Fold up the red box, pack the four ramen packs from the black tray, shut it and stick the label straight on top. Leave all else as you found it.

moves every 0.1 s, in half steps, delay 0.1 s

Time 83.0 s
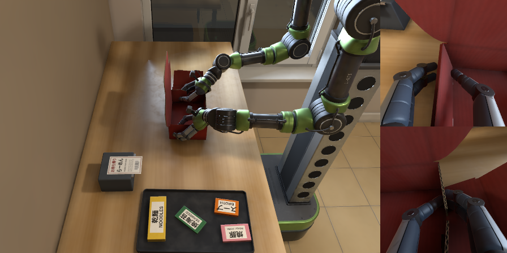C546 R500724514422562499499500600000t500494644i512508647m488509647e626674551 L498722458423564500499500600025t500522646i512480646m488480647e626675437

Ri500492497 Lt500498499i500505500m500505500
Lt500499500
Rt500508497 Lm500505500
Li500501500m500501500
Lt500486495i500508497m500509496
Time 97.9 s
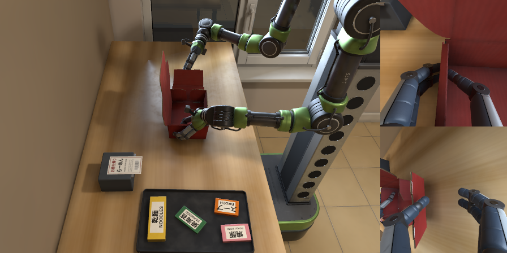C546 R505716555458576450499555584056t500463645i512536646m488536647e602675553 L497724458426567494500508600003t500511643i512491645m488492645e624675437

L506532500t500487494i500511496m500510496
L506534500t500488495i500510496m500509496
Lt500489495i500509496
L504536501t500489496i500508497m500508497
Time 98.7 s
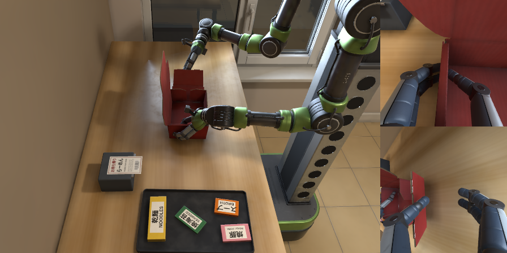C546 R506715555458576450499555584056t500463645i512536646m488536647e602675553 L497724458426567494499508600004t500512644i512490645m488492645e624675437

hold
hold
R498498484500502500500 L506530500501502512500t500492497i500506498m500506498
R498492469 L506524500
R499484449500502500500 L504520499503502512500m500505498
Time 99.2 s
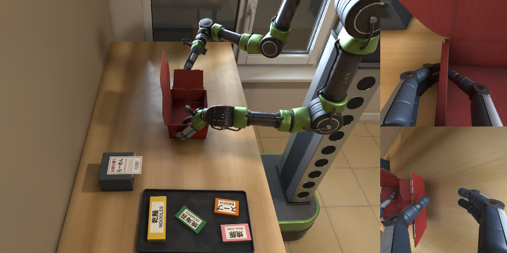C546 R506715555458576450499555584056t500463645i512536646m488536647e602675552 L497724458426567494499508600004t500512644i512490645m488491645e624675437

R500476434 L504514499t500493497i500505498
R499478424 Lt500493498
R501484421 Li500505499
R500494428
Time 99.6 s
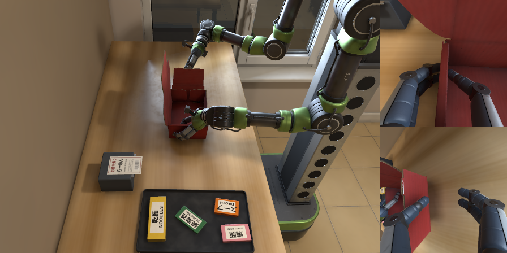C546 R505712545457576451500554584055t500463645i512536646m488536647e606676549 L497724458426567495500507600005t500512644i512490645m488491645e624675437

R500500434
R499498438 Lm500505498
R501492440 Lt500494497
R501490440
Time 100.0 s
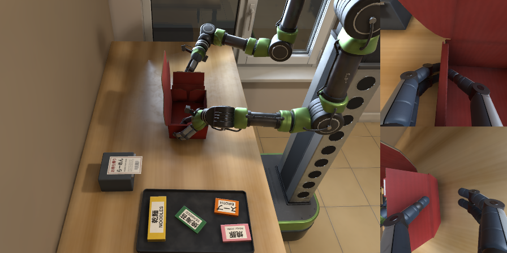C546 R505712534457576451500555584055t500463645i512536646m488536647e611676547 L497724458426567495500507600005t500512644i512490646m488491645e624675437

R499490438500500502500t500502500i500497500m500497500
R496496437508502506500t500503500
R495502439515506511500t500507499i500495499m500495499
R493508446524508514500t500508499i500492499m500492499
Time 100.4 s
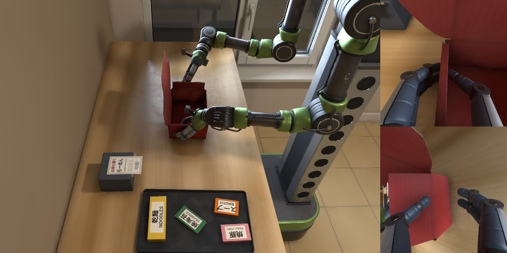C546 R505710523456576452500554584050t500467645i512534646m488534647e614675547 L497724458426567495499507600005t500513644i512490646m488491645e624675437

R491512457529510517500t500504500
R491516471529508517500t500505499i500493499m500493499
R491514482527508516500t500506499i500493499m500493499
R493516489524506514500t500503500i500497500m500496500
